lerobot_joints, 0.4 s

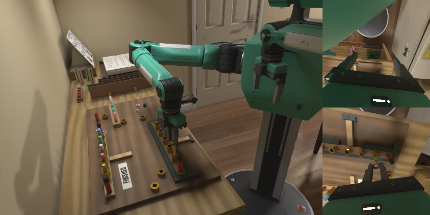R joints 105 60 -104 120 -85 85 -103, 495 -286 153, 1 0 -100, 31 95 0, 20. L joints 113 7 -76 129 119 -88 82, 247 -37 294, -1 0 -100, 67 74 -1, 110. Torso joints 622. Base. Camera 1042 103 678, -68 -54 -50, -58 81 -8
{"right_j1.pos": 104.9, "right_j2.pos": 60.1, "right_j3.pos": -104.4, "right_j4.pos": 119.8, "right_j5.pos": -84.9, "right_j6.pos": 85.2, "right_j7.pos": -103.1, "right_grip.pos": 18, "left_j1.pos": 113.2, "left_j2.pos": 7.5, "left_j3.pos": -75.7, "left_j4.pos": 128.6, "left_j5.pos": 118.7, "left_j6.pos": -88.1, "left_j7.pos": 81.7, "left_grip.pos": 100, "t1.pos": 622.0, "forward.pos": 0.0, "left.pos": 0.0, "turn_left.pos": 0.0}

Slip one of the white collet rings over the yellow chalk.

{"right_j1.pos": 102.9, "right_j2.pos": 60.1, "right_j3.pos": -105.1, "right_j4.pos": 120.5, "right_j5.pos": -87.1, "right_j6.pos": 83.5, "right_j7.pos": -102.2, "right_grip.pos": 15, "left_j1.pos": 113.2, "left_j2.pos": 7.5, "left_j3.pos": -75.7, "left_j4.pos": 128.6, "left_j5.pos": 118.7, "left_j6.pos": -88.1, "left_j7.pos": 81.7, "left_grip.pos": 100, "t1.pos": 622.0, "forward.pos": 0.0, "left.pos": 0.0, "turn_left.pos": 0.0}
